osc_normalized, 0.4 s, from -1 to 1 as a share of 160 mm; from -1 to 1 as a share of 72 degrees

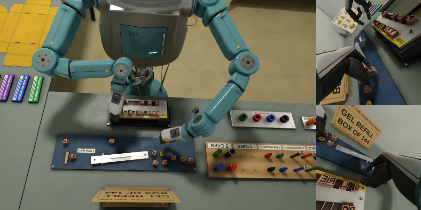R 452 -91 116, 0 0 -100, 95 -30 0, 15, tips 15 26 124, 15 68 126, 6 44 70. L 539 121 59, 0 0 -100, -11 99 0, 5, tips 15 -32 124, 16 -60 125, 7 -44 70. Base. Camera 860 -15 1017, -46 9 -89, 0 100 10

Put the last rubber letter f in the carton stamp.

[0.176, -0.445, -0.051, -0.002, 0.001, -0.267, 0.70, 0.000, 0.000, 0.000, 0.000, 0.000, 0.000, 0.000, -0.001, 0.010, -0.110, -0.088, 0.274, 0.002, -0.001, 0.317, 1.00, -0.001, -0.006, 0.001, 0.000, 0.007, 0.000, 0.001, -0.001, -0.019, 0.000, 0.000, 0.000]
